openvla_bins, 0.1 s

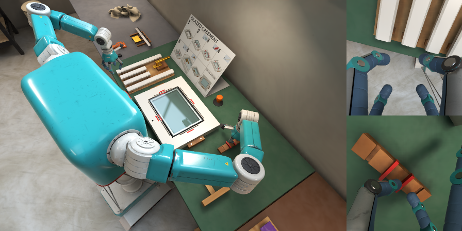R 312 125 1016, 0 52 85, 86 -43 26, 16, tips 0 -14 123, 92 0 112, 0 15 123, -96 0 109. L -353 -282 1192, 0 53 85, 100 -1 0, 58, tips 0 36 123, 35 0 123, 0 -36 123, -35 0 123. Base. Camera 967, 1 -53 -85

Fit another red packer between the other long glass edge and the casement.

128 130 131 128 128 128 32 128 128 128 128 128 128 128 128 128 128 128 128 128 128 128 128 128 128 117 128 128 128 128 128 128 128 128 128 128 128 128 128 128 128
